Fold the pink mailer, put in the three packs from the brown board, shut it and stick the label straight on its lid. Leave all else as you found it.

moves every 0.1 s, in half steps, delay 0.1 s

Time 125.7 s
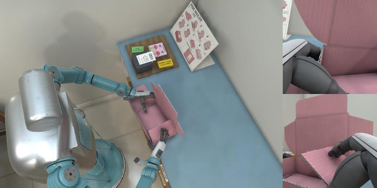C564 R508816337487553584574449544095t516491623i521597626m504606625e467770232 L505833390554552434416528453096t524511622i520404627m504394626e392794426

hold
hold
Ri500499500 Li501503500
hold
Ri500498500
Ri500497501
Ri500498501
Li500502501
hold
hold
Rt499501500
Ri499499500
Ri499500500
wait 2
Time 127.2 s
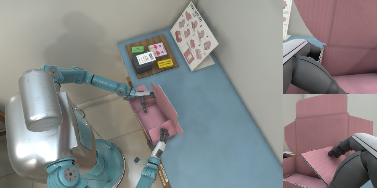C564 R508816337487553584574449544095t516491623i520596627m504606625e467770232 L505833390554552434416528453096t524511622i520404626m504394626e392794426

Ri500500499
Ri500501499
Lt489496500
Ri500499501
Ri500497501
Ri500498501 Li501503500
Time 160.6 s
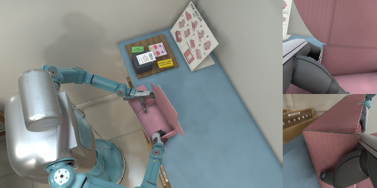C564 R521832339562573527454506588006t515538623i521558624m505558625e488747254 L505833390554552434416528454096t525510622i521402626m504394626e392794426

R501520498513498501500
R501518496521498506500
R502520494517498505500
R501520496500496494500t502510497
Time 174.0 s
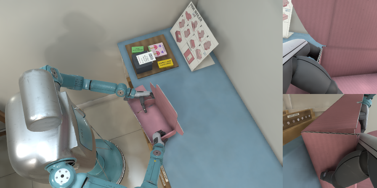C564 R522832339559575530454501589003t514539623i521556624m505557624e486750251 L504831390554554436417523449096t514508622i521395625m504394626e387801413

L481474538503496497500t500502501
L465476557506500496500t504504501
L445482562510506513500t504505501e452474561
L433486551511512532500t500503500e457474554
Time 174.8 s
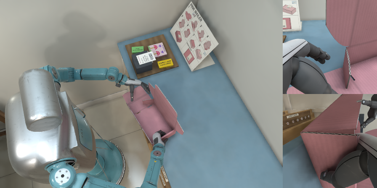C564 R522832339559575530454500589003t514539623i522556624m506558624e486750251 L483820403523577440408497460096t515512623i521396625m504393626e377793430

L478420446512514546500
L499444433510514545500
R496504499501504498500 L528464419510514540500
R493502497501508498500 L545480413509512536500
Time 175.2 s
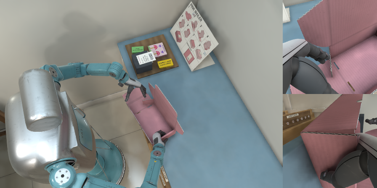C564 R522832339560575530455500589003t514539623i522556624m506558624e486750251 L481807389493584446410471467096t515512623i521396625m504393626e398788430

R488502497500508500500 L546496415507510531500
R488502497500508500500 L538510425506508524500
R487502499501510498500 L531530437506506517500
R488502497501510498500 L524540449504504512500
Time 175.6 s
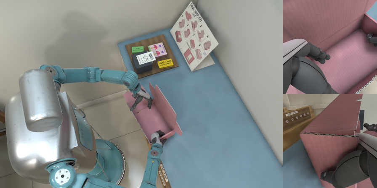C564 R519832338561575526461500592003t514539623i522556624m506558624e486750250 L488809374473583451416455470096t515512623i521396625m504393626e418785419

R488502497500510500500 L512528470502502507500
R490502498500510500500e503494503 L504510491
R489502500500510500500
R489502500500510500500
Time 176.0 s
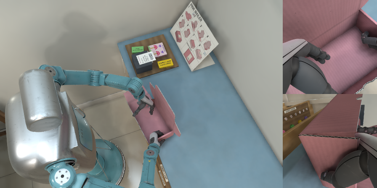C564 R517832337563575522468500595003t514539623i522556624m506558624e486749250 L490813370470583452417453471096t515512623i521396625m504393626e421785415

hold
R498502499t506537478
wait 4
L498500499
L498498499
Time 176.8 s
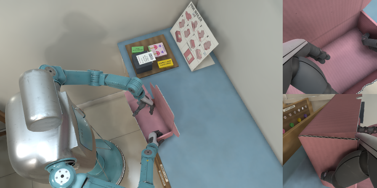C564 R516832337564575520470500595003t513539623i522556624m506558625e486749250 L490813370470583452417453471096t515512623i521396625m504393626e421785416

Rt507537478
hold
hold
L490524483500490500500
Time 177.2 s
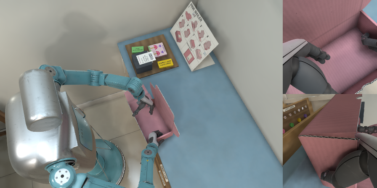C564 R516832337564575520470500595003t514539623i522556624m506558625e486749250 L490812370470583452417453471096t515512623i521396625m504393626e421785416

L482548469500480500500
L487556473500484500500
L497550490
R500502500 L507536503500502500500
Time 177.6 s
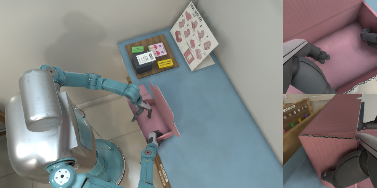C564 R516832337563575520470500595003t514539623i522556624m506558625e486749250 L487823365475583449420453463096t515512623i521396625m504393626e416790412

L515518510500508500500
L520506514500512500500
L521504517500514500500
L515506510501510498500
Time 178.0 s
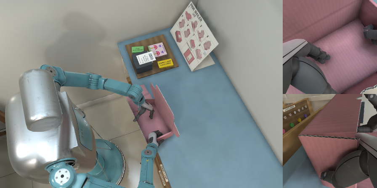C564 R516832337564575520470500595003t514539623i522556624m506558624e486749250 L491825368471582452417453469096t516513623i521396625m504393626e418789413

Rt508537478 L505510504
L501514503t499497501
L499520502500500500500
Lt498493502
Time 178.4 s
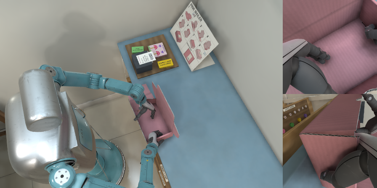C564 R516832337564575520471500596003t515539623i522556624m506558624e486749251 L492827368471583452416454471096t517518621i521396625m504395626e419788413

Lt497491503
Lt497489504
Lt496488504m500497500
Lt496486504
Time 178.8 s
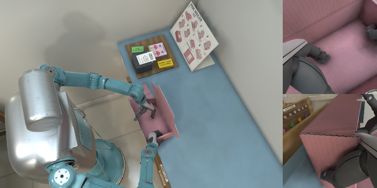C564 R516832337564575520471500596003t514539623i522556624m506558624e486749251 L492827368471583452416454471096t517519621i521396625m504395626e418788413

L494518498502496494500t496485504m500496499
L493522495505490487500t496484504
L493522495504492489500t496484504
L497518497502494494500t497484504i500499500m500497500
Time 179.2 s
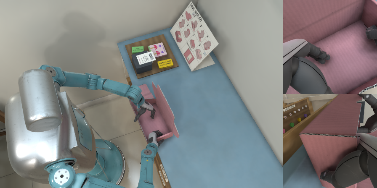C564 R516832337564574520471500596003t514539623i522556624m506558624e486749251 L491828368479586453415461466096t514515622i521396625m504395625e415791413

Lt498484504
L502518501t499481505i500502500m500500501
L504520501500498504500t500479505m500501500
L506520502t501484504i500504500m500502500
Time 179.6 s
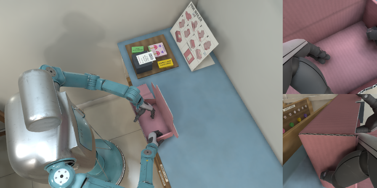C564 R516832337564574520470500596003t514539623i522556624m506558624e486749250 L492828368480586453415461464096t513514622i521398625m505396625e415791412

L507520503498500506500t502487503i500504501
L509520504497500507500t502486504i500505502m500502501
hold
hold
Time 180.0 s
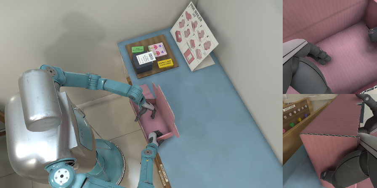C564 R516832337564575520471500596003t515539623i522556624m506558624e486749250 L493828368477584452416457465096t514518621i521402626m505400625e417790412

Li500502500
hold
hold
R502502501500490500500
R503502499500482500500
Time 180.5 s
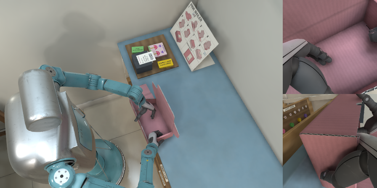C564 R516832337563575520470500595003t515539623i522556624m506558624e486749250 L493828368477585452416458465096t515519621i521404626m505400625e417790412

R503502497501486498500
R503506499501492498500
R503510499501496496500
R501514498502496494500
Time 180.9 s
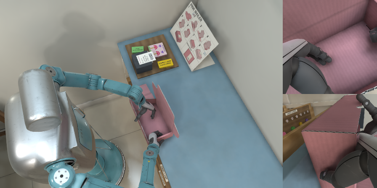C564 R516832337562575524463501593003t515539623i522556624m506557624e486749250 L493828368477585452416458465096t515518621i521404626m505399625e417790412

R500516500497496492500
R500520500489496489500
R503520499t505536479m499488494
R501520498503496497500
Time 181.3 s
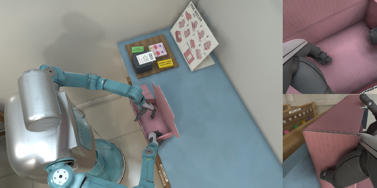C564 R516832337565573520463507593003t516539623i521557624m506557624e488746254 L493828368477585452416458465096t515518621i521404626m505399625e417790412

R501520498518496503500
R501520496526498506500
R503520497510496497500
R503520499492494488500
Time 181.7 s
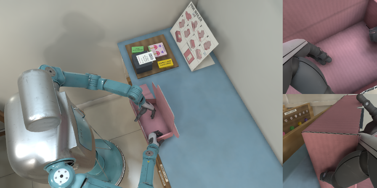C564 R516832337562574525465497594003t514537623i521555624m504556624e486750249 L493828368478585452416458465096t515518621i521404626m505399625e417790412

R502518501487492489500
R502516501490494492500
R503510497503496499500
R504502495514498508500
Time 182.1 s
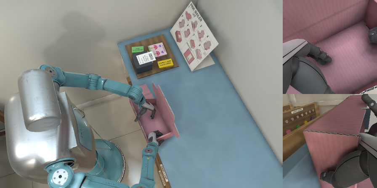C564 R516832337565574519463508592003t515538623i521556624m504556624e488745254 L493828368477585452416458465096t515517621i521404626m505399625e417790412

R504502495515498506500
hold
hold
hold
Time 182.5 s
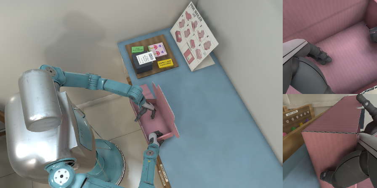C564 R516832337562575524463501593003t515538623i521556624m504556624e486749250 L493828368477585452416458465096t515518621i521404626m505399625e417790412

R503502499502496501500t505532484i498483492m501492496
R503500499t504527488i499486494m501493497
R504498500502498501500t503524490i500488495m501494497
Rt504521491i502489495m500495497
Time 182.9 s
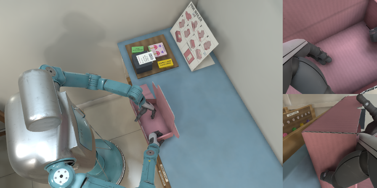C564 R516832337561576523463501593004t514538623i519556624m504557624e487747251 L493828368477585452416458465096t515518621i521404626m505399625e417790412

R504498500t503519492i500490495m500495497
Rt502518493i499490496
Rt502516494m500495498
Ri499491497
hold
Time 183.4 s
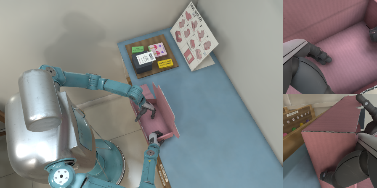C564 R517832337561576524463501593005t515538624i520557624m504558625e487748250 L493828368477585452416458465096t515518621i521404626m505399625e417790412

R502498501t501516494
Rt501515495
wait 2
R502502501504498500500
R502506501506498500500
R503510499506498500500i500493497m500496498
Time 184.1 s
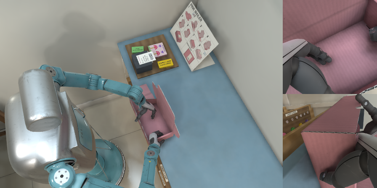C564 R517832337561575525462499593005t514537624i520557624m504557624e486750249 L493828368478585452416458465096t515517621i521404626m505399625e417790412

R503514499507498498500
R503518499507498498500
R503522497508498497500 L500518500
Rt503516494
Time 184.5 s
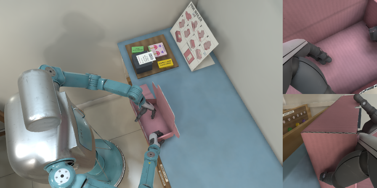C564 R517832337561575527464496593005t514537624i521556624m504557624e484753247 L493828368478585452416458465096t516516622i521404626m505398625e417790412

hold
Rt503516494
hold
hold
R502522501500494494500
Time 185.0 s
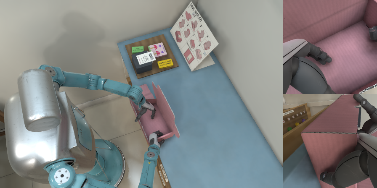C564 R517832337561575526464496593005t514537624i521556624m504557624e485752248 L493828368478585452416458465096t516516622i521404626m506398625e417790412

R502524501495494491500
R501526503493494491500
R502526501493496491500
R500528500493496491500
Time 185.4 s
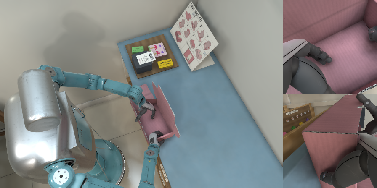C564 R517833337562575523463503593004t514538624i521557624m504557624e487747252 L493828368477585452416458465096t516516622i521404626m505398625e417790412

R500528500491496490500e505502521
R500528500490498492500
R503526499492498493500
hold
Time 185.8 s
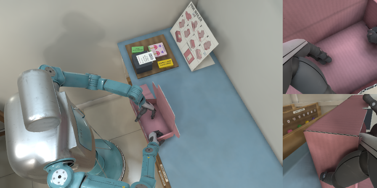C564 R517833337565574518463511592004t514537624i521557624m504556624e489743258 L493828368477584452416458466096t516516622i521404626m505398625e417790412

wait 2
Rt503513496i500494499m501498500
Rt502511496i500495499m501499500
Rt502510497i500496499
R503524499t502509497i500497499
R501524498506498500500m499500500
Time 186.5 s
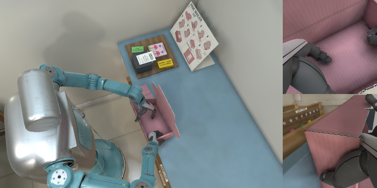C564 R517833337566574517463512592005t514537624i521557624m505557624e490742258 L493828368477584452416458466096t516516622i521404626m505398625e417790412

R501524496512498503500t502509498
R501522496516498502500t502509498i500498499
R504522495518498503500
R505522493518496503500m501500500
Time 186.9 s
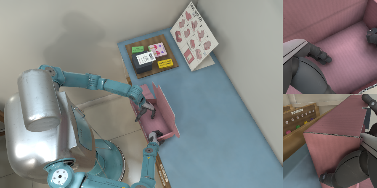C564 R517833338563575521463504593007t513534625i521556624m504557624e487748253 L493828368477584451416458466096t516516622i521404626m505398625e417790412

R506522491517496500500t503510497i500499500
R506524491515494500500
R505524493512492498500 L502518501501500503500
hold
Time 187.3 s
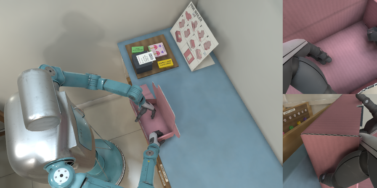C564 R518833338562575525466497594007t514534625i521556624m505557624e485752249 L493828368477584451416458466096t518515622i521404626m506398626e417790412

hold
hold
R498516495507488498500
R500510496
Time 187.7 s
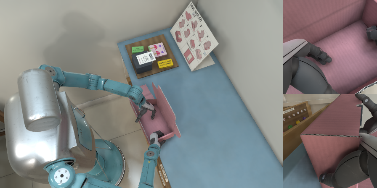C564 R518833337562575525465498594007t514534624i521556624m505557624e485751249 L493828368477584451416458466096t519515622i521404626m506399626e417790411

R501506498509488499500
R503502499514488501500
R503502497520490508500
R503502497523492511500
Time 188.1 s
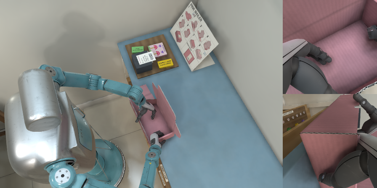C564 R518832337558575531462492592007t515534625i521556624m505557624e483755246 L493828368477584452416457466096t519515622i521404626m506399626e417790412

R502502494523494511500t500509497
R502502494520494510500
R501506496i500500499
R501508496507496503500
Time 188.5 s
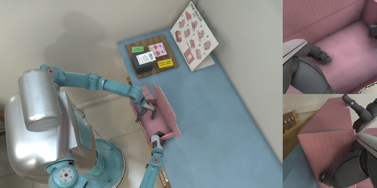C564 R518832337553575539462480590008t515534624i521556624m505558625e478763242 L493828368477584451416458466096t519515622i521404626m506399626e417790412

R503512497
R503516497i500499500
R501520496
R501526496
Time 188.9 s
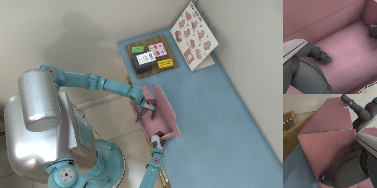C564 R518832337552576540463478590008t514534624i521556624m505558625e477764242 L493828368477584451416457466096t519514622i521404626m506399626e417789412

hold
hold
hold
R503524497507494498500
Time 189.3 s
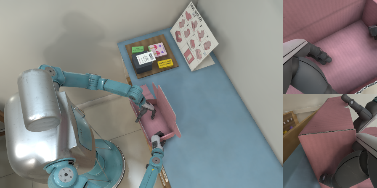C564 R518833337551576539463479591007t513534624i521556624m505558624e478763242 L493828368477584451416457466096t519514623i521404626m506399626e417789412

R504526495508494501500
R504526495508494501500t503510498
R506526496
R506520496505492498500
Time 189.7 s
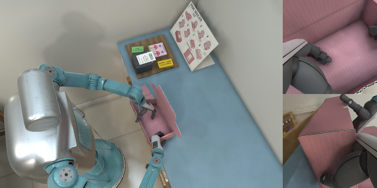C564 R518833337550577540464476590008t512534624i521555624m505557624e477764242 L493828368477584451416457466096t519514623i521404626m506399626e417789411

R506514496501492496500
R505508498500492496500
R504504500500494496500
R504502501500494496500
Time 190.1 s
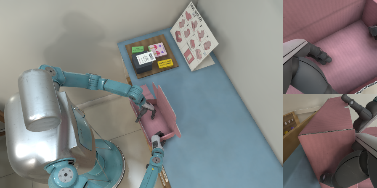C564 R518833337551577538463481591007t513535624i521556624m505558625e479761243 L493828368477584451416457466096t519514623i521404626m505399626e417790412

R502502501499494497500
R502500501498494499500t501508498
R501500503498496499500t501506499
R501500503497496501500t500502500i500499500m500499500
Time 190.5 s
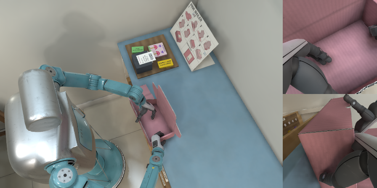C564 R518832337552578536461484591007t514535625i521556624m505558625e481759244 L493828368477584451416457466096t519514622i521404626m505399626e417790412

R499498502496498500500t500499500i500501500m500501500
R499498502496498500500t500499500
R499498502495498502500t500501500i500499500m500499500
R499500502495498502500t500501500i500499500m500501500
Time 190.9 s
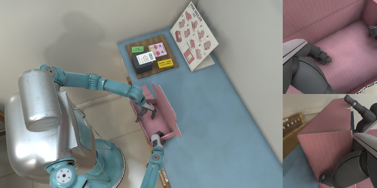C564 R518832337551579534460487591010t514533625i521557624m505559625e483755246 L493828368477584451416457466096t519514622i521404626m505399626e417790412

R501502503495500502500t500498499i500503500m500503500
Rt501490499i500512500m500510500
R502502501497500501500t501489498i500513500
Rt501492499i500508501
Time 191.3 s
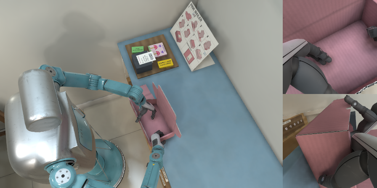C564 R518832337550580532460489591024t514526624i521566624m505566625e484752247 L493828368477584451416457466096t519514622i521404626m505399626e417790412

Rt501498500
Ri500500501
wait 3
R504502501
hold
hold
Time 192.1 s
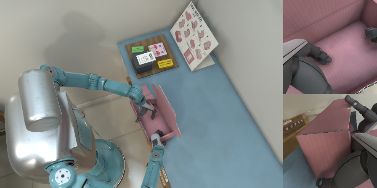C564 R518832337550580531460490591029t515524624i521569626m505568625e484752247 L493828368477584451416457466096t519514622i521404626m505399626e417790412

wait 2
Re495510496
hold
Re494514493
hold
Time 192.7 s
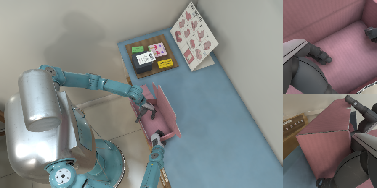C564 R518832337550580531460490591029t515524624i521569626m505568625e484754246 L493828368477584451416457466096t519514622i521404626m505399626e417790412

Re490518492
Re487524490
Re485528490
Re483532489
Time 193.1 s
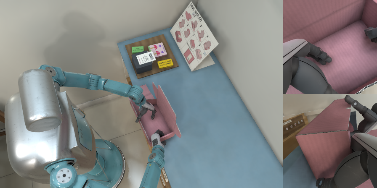C564 R518832337550581531460490591029t515524624i521569626m505568625e481758245 L493828368477584451416457466096t519514622i521404626m505399626e417790412

Re478538489
Re474542490
Re471546493
Re474540496
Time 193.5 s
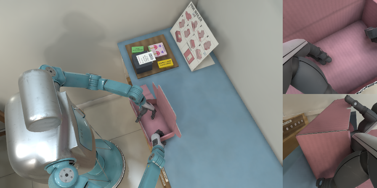C564 R518832337550581531460490591029t515524624i521569626m505568625e476767242 L493828368477584451416457466096t519514622i521404626m505399626e417790412

hold
hold
hold
R501498503484500513500t500497500i500503500m500504500 L496506505
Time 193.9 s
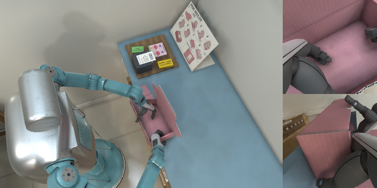C564 R518832337550581531460490591029t515524624i521569626m505568625e474769242 L493828368477584451416457466096t519514622i521404626m505399626e417790412

R500494504469500524500 L491488507i500499500m499499500
R502492505462500526500t500495500i500506500m500506500 L487460512500498500500t496490503i500497500m499499500
R499492504464500527500t500498500i500502500m500502500 L481432516496496499500t498501500i500494499m499498500e497488529
R497492503467500524500t500494500i500506500m500506500 L473412530494492500500t500509498i500492498m500495500
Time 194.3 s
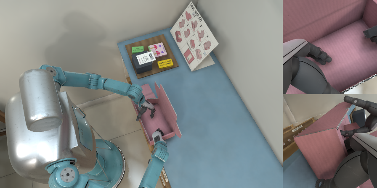C564 R518831337537592513460503592037t515521624i521573626m505573625e481763251 L491822369477584451417457465087t515502626i521402626m504398626e416789415

R497496503473500519500t500498500i500502500m500502500 L468410550489488500500t500509497
R497498503482500512500t500493500i500507500m500507500 L470436576487484499500
R497498503491500507500t500498500i500502500m500501500 L472468599486480499500
R497500503t500493500i500507500m500506500 L477486613484478498500
